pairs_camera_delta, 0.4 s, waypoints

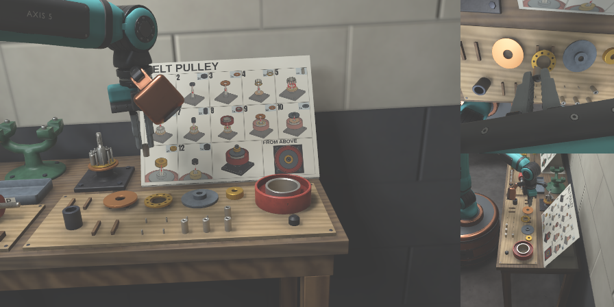R -176 -24 872, 6 93 36, 95 -16 25, 12. Camera 418, -5 -93 -36

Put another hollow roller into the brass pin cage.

position x=-144 y=-51 z=+96 rotation rx=+1.3 ry=+22.3 rz=+9.0 grip=-12
